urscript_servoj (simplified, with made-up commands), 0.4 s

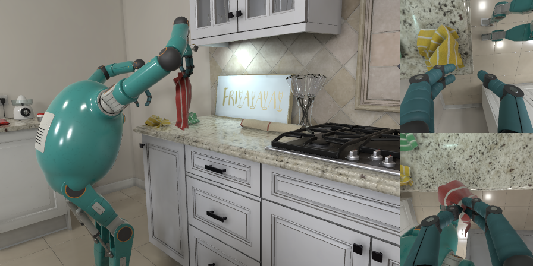R joints 147 90 -79 98 -57 111 -45, 410 -292 1228, 14 9 -99, 7 -99 -8, 0, tips 0 -12 145, 12 0 146, -12 0 146. L joints 126 78 -75 120 -63 94 -114, 398 183 1057, 0 -1 -100, -100 8 0, 41, tips 0 30 145, 12 -28 147, -12 -29 146. Torso joints 421. Base. Camera -503 -1621 1242, 58 79 -19, 80 -60 -3
right: servoj([2.5650, 1.5700, -1.3859, 1.7161, -0.9987, 1.9455, -0.7909])
right: rq_move(255)
right: set_thumb([0.000, -0.012, 0.145])
right: set_index([0.012, 0.000, 0.146])
right: set_middle([-0.012, 0.000, 0.146])
left: servoj([2.1955, 1.3636, -1.3166, 2.0857, -1.1004, 1.6416, -1.9903])
left: rq_move(172)
left: set_thumb([0.000, 0.030, 0.145])
left: set_index([0.012, -0.028, 0.147])
left: set_middle([-0.012, -0.029, 0.146])
set_torso([0.421])
set_base([0.000, 0.000, 0.0000])

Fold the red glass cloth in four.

right: servoj([2.5642, 1.5677, -1.3866, 1.7122, -0.9987, 1.9465, -0.7925])
right: set_thumb([0.000, 0.015, 0.130])
right: set_index([0.012, -0.020, 0.135])
right: set_middle([-0.012, -0.018, 0.135])
left: servoj([2.1946, 1.3618, -1.3174, 2.0812, -1.1001, 1.6428, -1.9930])
left: set_thumb([0.000, 0.029, 0.145])
set_base([0.001, 0.000, 0.0000])
